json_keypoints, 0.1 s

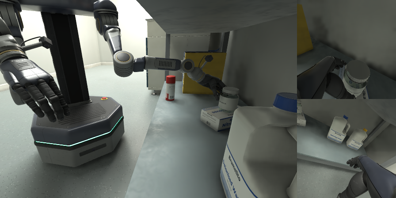R 503 -114 220, 5 12 -99, 91 40 9, 96, tips 15 -12 123, 21 106 124, 4 106 125, -13 107 122, -28 104 102. L 587 584 138, 68 8 -73, 10 -99 -2, 96, tips 15 12 123, 21 -105 124, 4 -106 125, -13 -106 122, -28 -101 104. Camera 927 -91 374, -78 52 -36, 56 83 -1
{"right": {"points": [497.5, -128.3, 339.3, 450.5, -137.0, 214.9, 556.3, -90.7, 225.7], "thumb": [15.0, -12.0, 123.1], "index": [21.1, 105.6, 124.2], "middle": [4.0, 106.3, 125.3], "ring": [-12.5, 106.7, 121.6], "little": [-28.1, 104.4, 102.2]}, "left": {"points": [506.4, 574.0, 225.5, 593.3, 525.9, 136.6, 581.7, 641.3, 138.5], "thumb": [15.2, 12.4, 122.9], "index": [21.0, -105.2, 124.4], "middle": [3.8, -106.3, 125.4], "ring": [-12.6, -106.2, 121.6], "little": [-27.8, -100.6, 104.3]}}

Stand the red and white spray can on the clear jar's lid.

{"right": {"points": [497.6, -128.4, 339.3, 450.5, -137.0, 214.9, 556.3, -90.7, 225.7]}, "left": {"points": [472.2, 566.5, 234.5, 559.1, 518.3, 145.7, 547.6, 633.7, 147.5], "thumb": [15.3, 12.9, 123.2], "index": [20.9, -106.4, 124.4], "middle": [3.8, -106.7, 125.3], "ring": [-12.6, -106.6, 121.5], "little": [-27.7, -103.9, 102.7]}}
